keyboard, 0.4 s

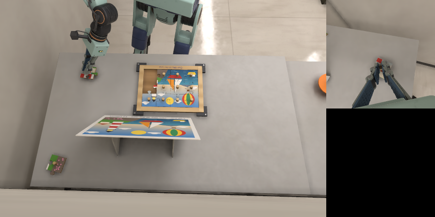R -343 852 506, -48 83 -27, -49 0 87, 10. Base. Camera 895, -1 94 35, 100 1 0

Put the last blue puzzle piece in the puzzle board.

> d25 r41 s20 q11 x10
